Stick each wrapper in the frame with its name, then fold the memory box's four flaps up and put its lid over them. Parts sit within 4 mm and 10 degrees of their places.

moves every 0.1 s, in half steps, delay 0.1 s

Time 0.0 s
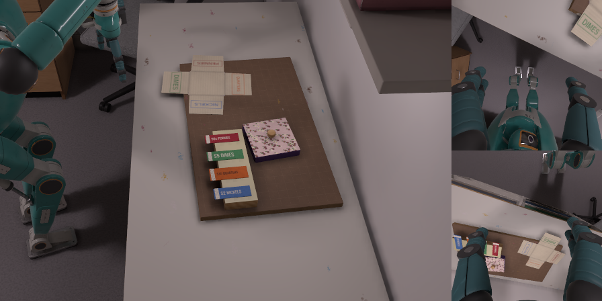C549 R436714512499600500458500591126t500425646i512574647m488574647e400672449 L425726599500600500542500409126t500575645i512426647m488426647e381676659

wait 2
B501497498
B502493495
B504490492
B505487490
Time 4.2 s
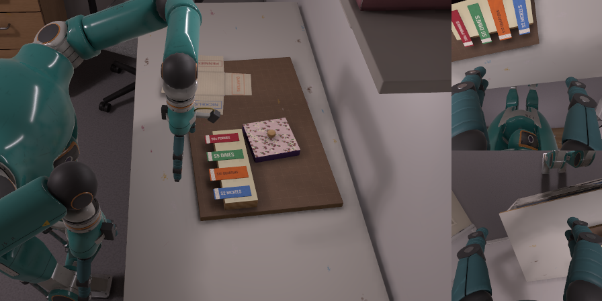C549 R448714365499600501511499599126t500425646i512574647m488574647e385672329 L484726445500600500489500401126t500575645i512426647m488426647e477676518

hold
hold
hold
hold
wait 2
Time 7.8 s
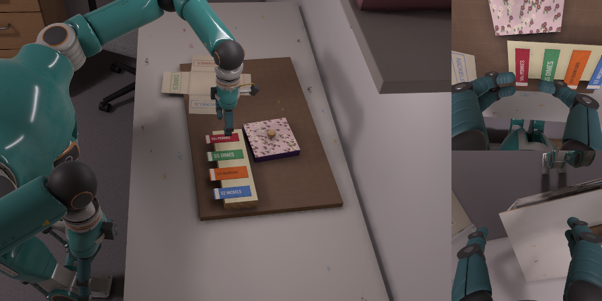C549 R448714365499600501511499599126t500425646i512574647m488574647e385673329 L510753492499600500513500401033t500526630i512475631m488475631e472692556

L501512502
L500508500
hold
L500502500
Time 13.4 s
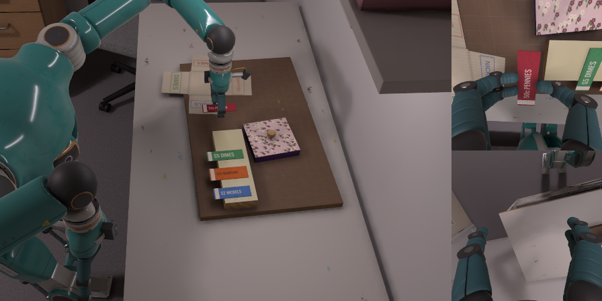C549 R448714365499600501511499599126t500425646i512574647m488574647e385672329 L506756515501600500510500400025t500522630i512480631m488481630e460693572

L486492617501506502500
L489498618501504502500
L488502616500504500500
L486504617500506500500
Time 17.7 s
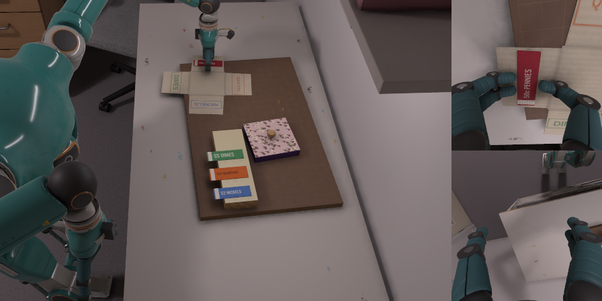C549 R448714365499600501511499599126t500425646i512574647m488574647e385672329 L497776587500600500498500400032t500526630i512477631m488477630e427692592

L500490507503498501500
L499494517507498500500t500499500
L500502519507500500500
L501512509
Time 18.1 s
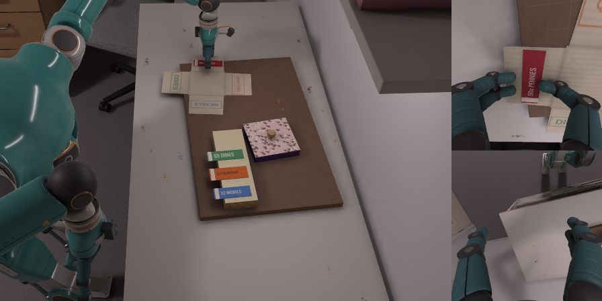C549 R448714365499600501511499599126t500425646i512574647m488574647e385672329 L497775589500600503499503400032t500526630i512477631m488477630e427691592

L501514502
hold
hold
hold
L500490500t500502501i500498500m500498500
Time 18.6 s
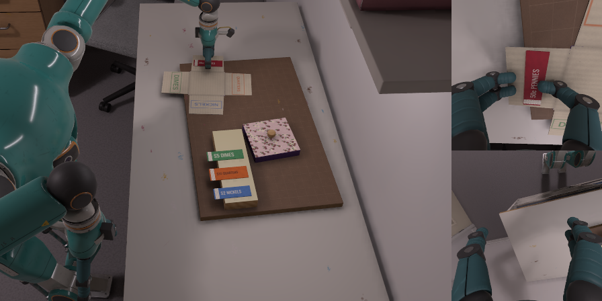C549 R448714364499600501511499599126t500425646i512574647m488574647e385672329 L497776589500600503499503400031t500525628i512477631m488477630e427692592

L500470493t500503502
L504448473t500502501
L504436452500498500500t500501500
L509438422500496500500
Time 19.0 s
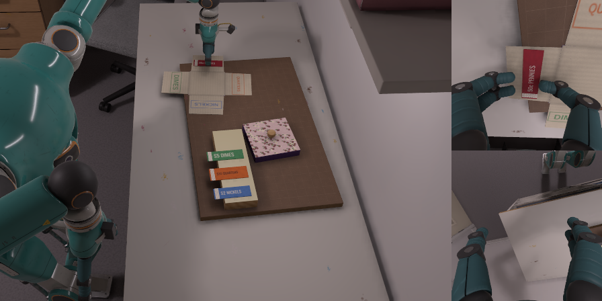C549 R449714365499600501511500599126t500425646i512574647m488574647e385672329 L498770587500600504499504400035t500527630i512475631m488475631e426690592

L512448401500496500500
L513462386498496501500
L513472381498496501500
L513482381498496501500
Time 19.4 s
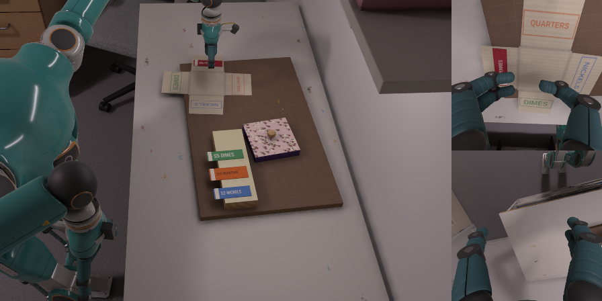C549 R448714365499600501511500599126t500425646i512574647m488574647e385672329 L500758567500600503502503400035t500527630i512475631m488475631e430690590

L514488380497494499500e563512473
L513494379e570508464
L513496379498496501500
L513498379498494501500
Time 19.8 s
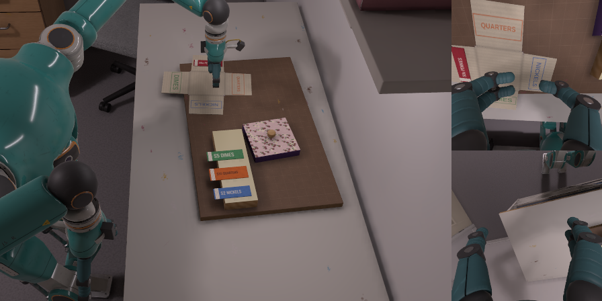C549 R448714365499600500511500599126t500425646i512574647m488574647e385672329 L503755540500600503505503400035t500527630i512475631m488475631e444693585

L515500377497494499500
L516504379497496499500
L514508380498496501500e571510427
L513512379498494501500e567510420
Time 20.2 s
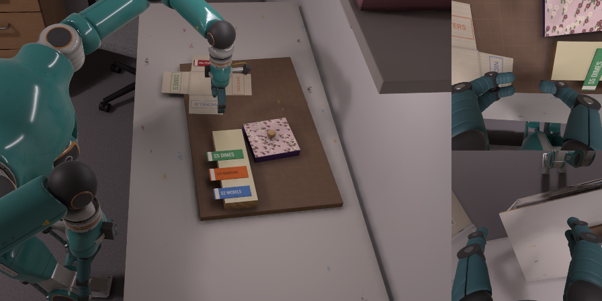C549 R448714365499600500511500599126t500425646i512574647m488574647e385672329 L507755513500600502509502400035t500527630i512475631m488475631e461697572

L513516381e560516417
L512524399499496498500e549516422
L512526416
L506532441497498499500
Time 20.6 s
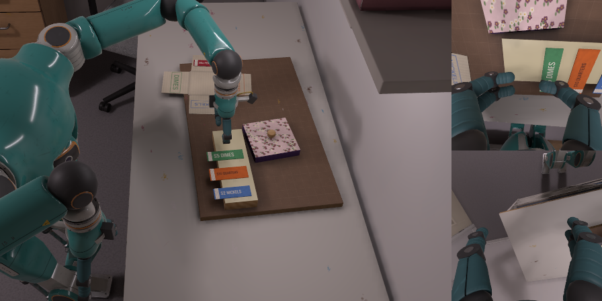C549 R448714364499600501511500599126t500425646i512574647m488574647e385672329 L510758488500600501513501401035t500527630i512475631m488475631e475699554

L504532462
L501528480
L502520492
L502510499
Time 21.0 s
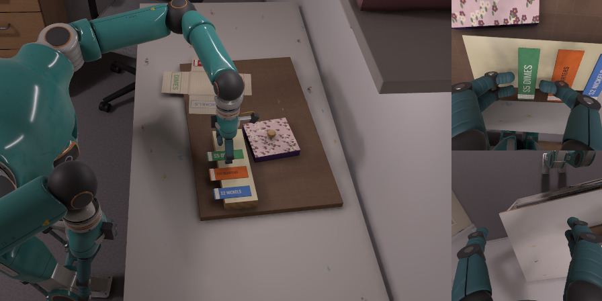C549 R448714365499600501511500599126t500425646i512574647m488574647e385672329 L510765478500600500514500401035t500527630i512475631m488475631e479703546

hold
hold
hold
L498506501
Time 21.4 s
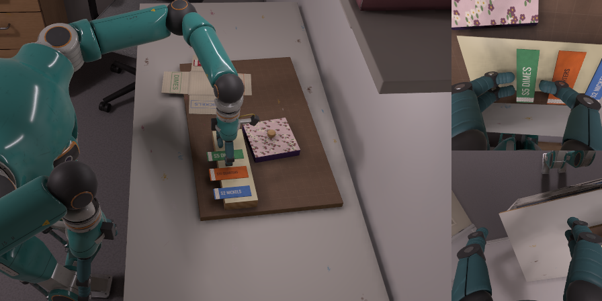C549 R448714365499600501511499599126t500425646i512574647m488574647e385672329 L511766478500600500514500401035t500527630i512475631m488475631e479704546

L497510502
L497512502
L498512501
hold
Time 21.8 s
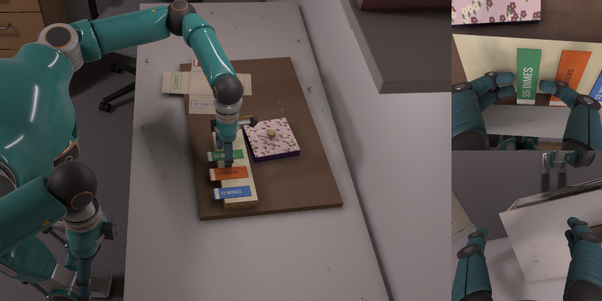C549 R448714365499600501511499599126t500425646i512574647m488574647e385672329 L510768478500600500514500401035t500527630i512475631m488475631e479705546

hold
Lt500495500i500504500m500504500
Lt500494500i500505500m500505500
hold
Lt500499500i500505500m500505500
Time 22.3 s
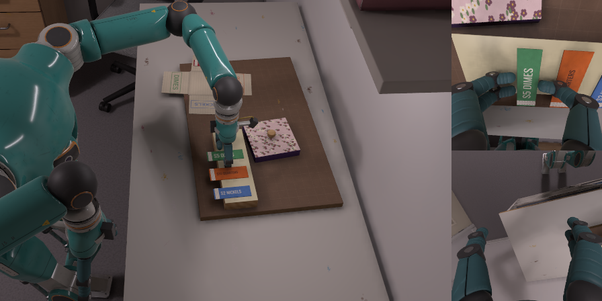C549 R448714365499600501511499599126t500425646i512574647m488574647e385672329 L510769478500600500513500401029t500524630i512477630m488477630e479705546

Lt500502499i500505500m500502500
Lt500500499i500501500m500501500
Lt500498498i500501499m500501499
Lm500501499
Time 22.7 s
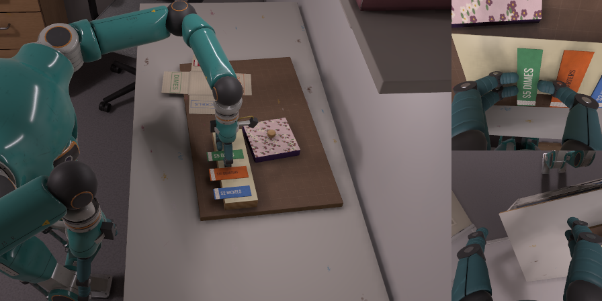C549 R448714365499600501511499599126t500425646i512574647m488574647e385672329 L510769478500600500514500401027t500524629i512480630m488480630e479705546

Lt500496499i500502499m500503499
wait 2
L500494500i500503499
L498488501
L497476507500496500500
L494466516500492500500
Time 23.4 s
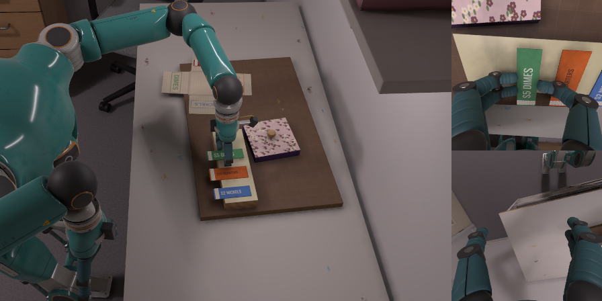C549 R448714365499600501511499599126t500425646i512574647m488574647e385672329 L510768478500600500513500401027t500524630i512480630m488480630e478705546

L484460534500484500500
L476460551500476500500
L467464570500466500500
L461472583501458502500
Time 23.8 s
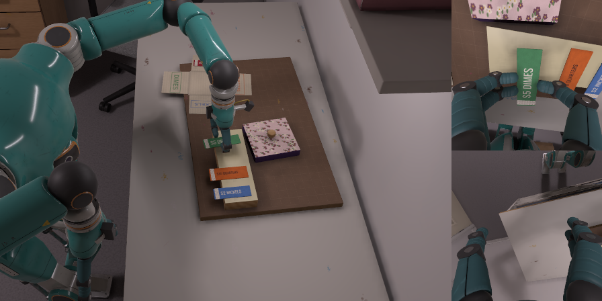C549 R448714364499600501511499599126t500425646i512574647m488574647e385672329 L507760485500600500525500403027t500524630i512480630m488480630e475700553

L455480595499454503500
L452486601498450501500e423476587
L451492607500448500500e412476584
L451496607501448502500e405476577
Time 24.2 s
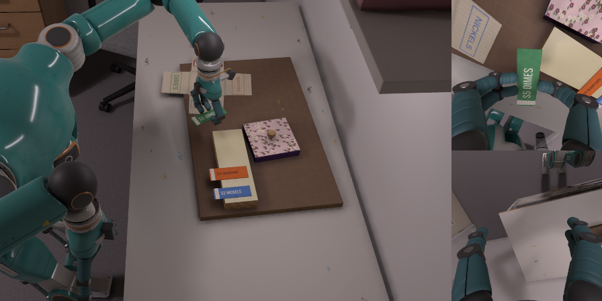C549 R449714365499600501511499599126t500425646i512574647m488574647e385672329 L497755506500600499557499418027t500524630i512480630m488480630e461695572

L450500605501448502500
L451504604501448502500
L452508606501448502500
L452514606501448502500
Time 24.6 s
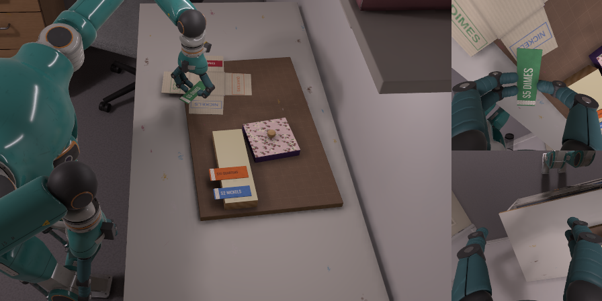C549 R448714365499600501511499599126t500425646i512574647m488574647e385672329 L486754529500600500584500446027t500524630i512480630m488480630e438690587

L453524603500450500500
L454534597500452500500
L462542580500460500500e425484506
L473548561500472500500e453492502
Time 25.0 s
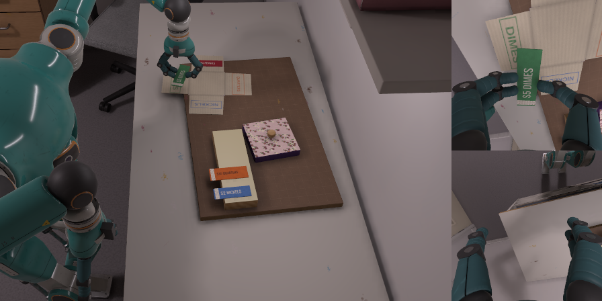C549 R448714365499600501511499599126t500425646i512574647m488574647e385672329 L475760552500600500598500483027t500524630i512480630m488480630e415685593

L482548538501482502500e479498502
L490544521501490502500e498502501
L497534509500496500500
L499522503
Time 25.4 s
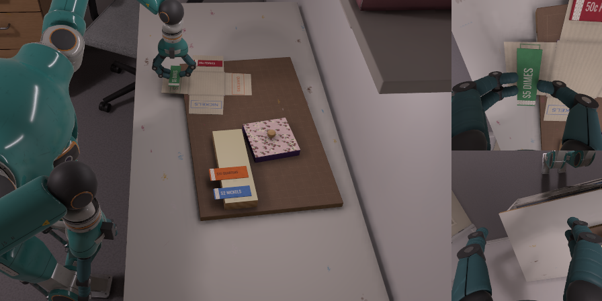C549 R448714365499600501511499599126t500425646i512574647m488574647e385672329 L471770561500600500600500498027t500524630i512480630m488480630e409684593

hold
hold
L502500499
hold
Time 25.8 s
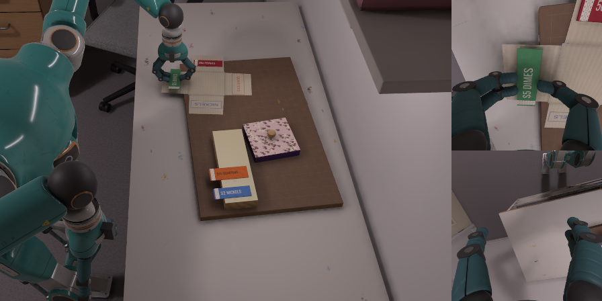C549 R448714365499600501511499599126t500425646i512574647m488574647e385672329 L471773561500600500600500499027t500524630i512480630m488480630e409684593

hold
hold
L503508501502500499500t500495498i500504499m500505499
L506516501t500494497i500505498m500505498
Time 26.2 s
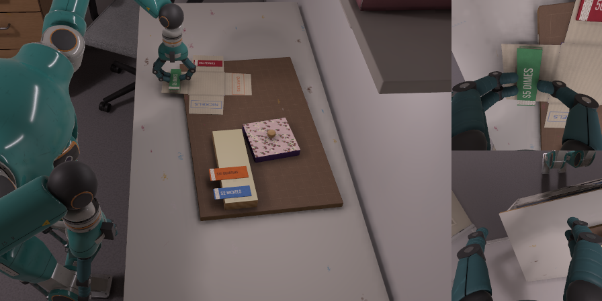C549 R448714365499600501511500599126t500425646i512574647m488574647e385672329 L471773561500600500600500499027t500524630i512480630m488480630e410684593

L503518501t500493497m500506498
L501512502t500495498i500504498m500504498
L500506500t500498499i500501499m500502499
Lt500501500i500499500m500499500
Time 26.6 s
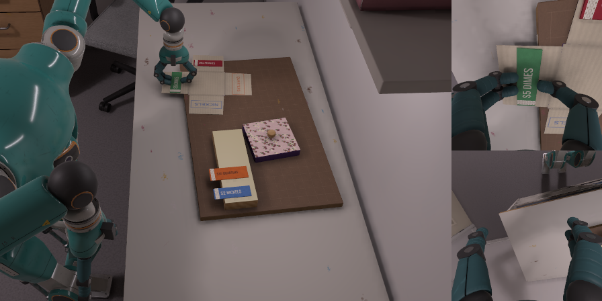C549 R448714365499600501511499599126t500425646i512574647m488574647e385672329 L472776562500600500600500499026t500524630i512480631m488480631e412685593

L500502500t500503500i500498500m500498500
Lt500504500i500496500m500496500
hold
Lt500503500m500497500
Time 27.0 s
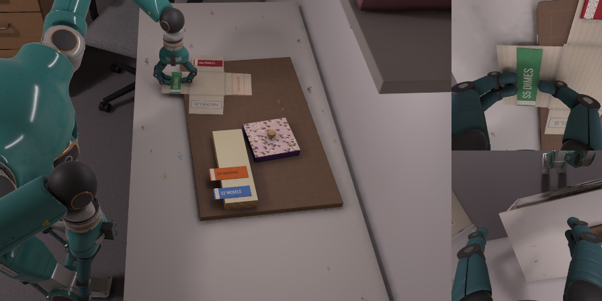C549 R448714365499600501511499599126t500425646i512574647m488574647e385672329 L471776561500600500600500499031t500526629i512478631m488478631e412685593

Lt500503500
Lt500503501
L500494500
L507490500
L536492500499498503500t500499500i500499500m500499500
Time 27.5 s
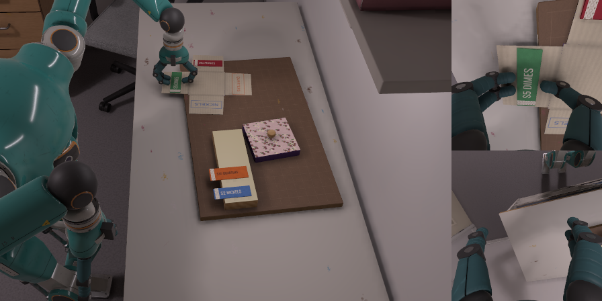C549 R448714365499600501511499599126t500425646i512574647m488574647e385672329 L471776561500600500600500499036t500529630i512476631m488476631e411685593

L561498498t500497500
L547508498499500503500
L517514501
hold
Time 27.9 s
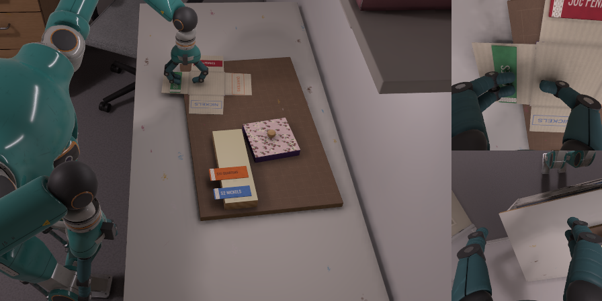C549 R449715365499600501511500599126t500425646i512574647m488574647e385672329 L481775561498600500600502499035t500527630i512475631m488475631e420688593

hold
L500506500
hold
L500504500t500504499i500495501m500495501
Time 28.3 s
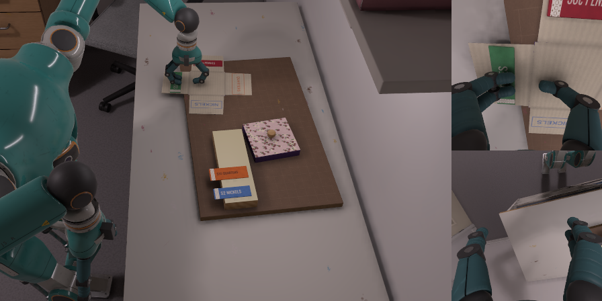C549 R448714364499600501511499599126t500425646i512574647m488574647e385672329 L481776561498600500600502499034t500527630i512475630m488475630e420688593

L499490498i500494502m500494502
L501470494500504500500t500505500i500494502
L506450480502510499500t500502500i500498500m500498500
L512440461502516499500
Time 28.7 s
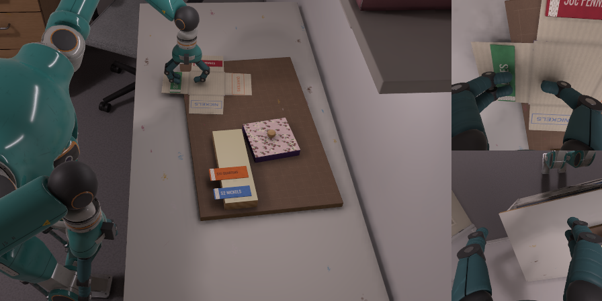C549 R449714365499600501511500599126t500425646i512574647m488574647e385672329 L481773561498600500600502498043t500530629i512470631m488470631e420688593

L521440434500526500500t500499500i500501499m500501499
L527446413500536500500
L532460400500542500500
L533470394500542500500e591512467
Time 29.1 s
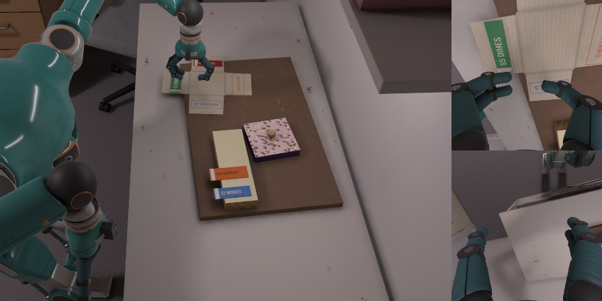C549 R448714365499600501511500599126t500425646i512574647m488574647e385672329 L485760547499600501598501479043t500530629i512471631m488471631e427689591

L534480391500544500500
L535486390500546500500
L535494390498544501500
L537496392497544499500
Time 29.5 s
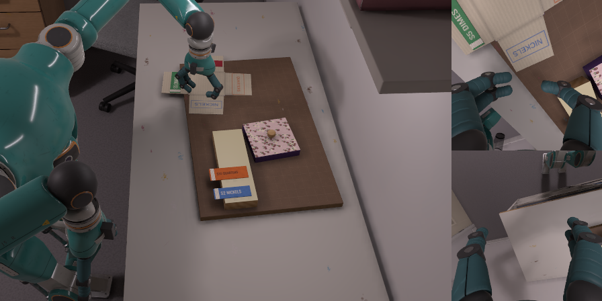C549 R448714365499600500511500599126t500425646i512574647m488574647e385672329 L493755524499600502585502447042t500530629i512471631m488471631e448692582

L535498390499544498500
L534500391499544498500e578510415
L534504391499546498500e567506413
L535506390499546498500
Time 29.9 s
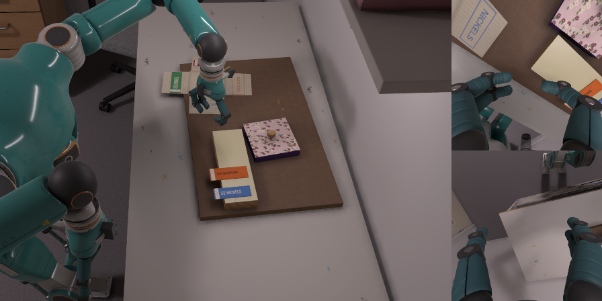C549 R448714365499600500511500599126t500425646i512574647m488574647e385672329 L501755499499600501563501422042t500530629i512471630m488471631e466696565

L535512390498544501500
L533518394498542501500
L529524409499538498500
L524528427499532498500
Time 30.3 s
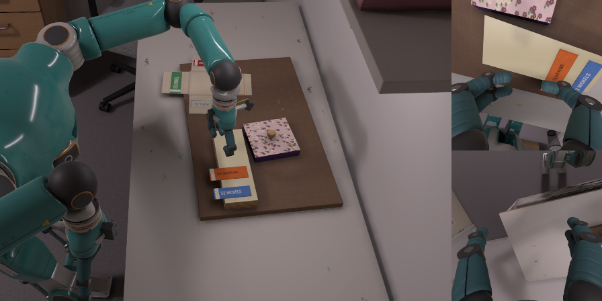C549 R448715365499600500511500599126t500425646i512574647m488574647e385672329 L509757476499600501533501406042t500530629i512471630m488471631e479699544

L518530447499522498500
L511532466499512498500
L506528484499506498500
L501520494
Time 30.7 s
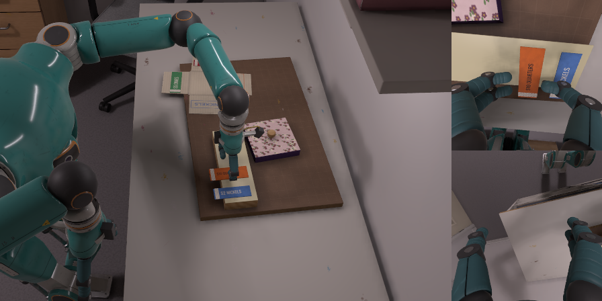C549 R448714364499600501511500599126t500425646i512574647m488574647e385672329 L513764463500600501515501401042t500530629i512471630m488471631e483703531

L499510498
hold
hold
L498504501500502500500
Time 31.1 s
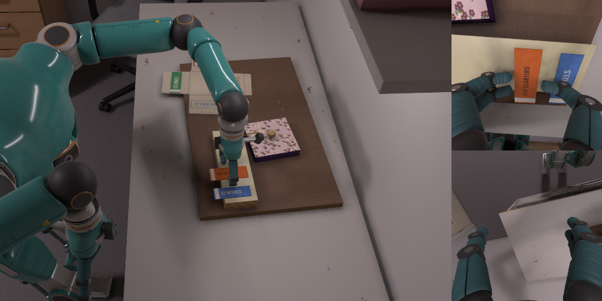C549 R448714365499600501511500599126t500425646i512574647m488574647e385672329 L513767462500600501514501401042t500530629i512471630m488471631e483705531

L497508499498504501500
L497512499
L498512501
hold
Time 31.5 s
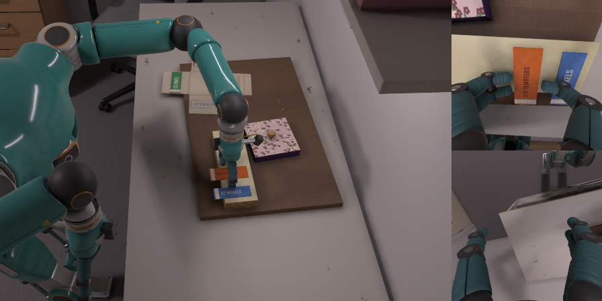C549 R448714365499600501511499599126t500425646i512574647m488574647e385672329 L512768462500600500513500401042t500530629i512471630m488471631e483706531

hold
Lt500496500i500504500m500504500
Lt500495500i500505500m500505500
hold
Lt500497500i500505500m500505500
